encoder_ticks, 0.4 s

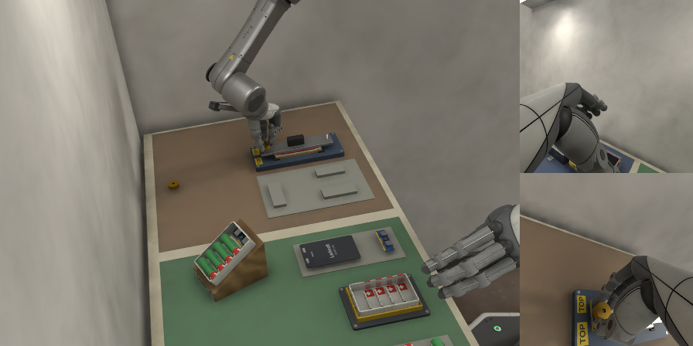R joints 31 82 -76 70 -100 77 -27, 325 -685 50, 0 0 -100, -88 -48 0, 20, tips 15 30 133, 26 66 135, 6 66 135, -11 44 70. L joints 18 25 -38 126 -15 -59 90, 611 68 340, 53 -61 -59, -85 -35 -40, 104, tips 9 10 133, 25 -112 135, 7 -113 135, -11 -113 131. Torso joints 915. Base. Camera 1149 425 944, -48 -66 -58, -76 64 -10
2401,2978,1186,2842,914,2922,1735,20,15,30,133,26,66,135,6,66,135,-11,44,70,2248,2333,1614,3487,1876,1378,3070,104,9,10,133,25,-112,135,7,-113,135,-11,-113,131,915,0,0,2048

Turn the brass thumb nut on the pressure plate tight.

2347,2905,1267,2576,1221,3049,1957,4,16,45,130,24,58,132,6,59,132,-11,44,66,2248,2333,1614,3488,1875,1378,3070,104,9,10,133,25,-112,135,7,-113,135,-11,-113,131,915,0,0,2048
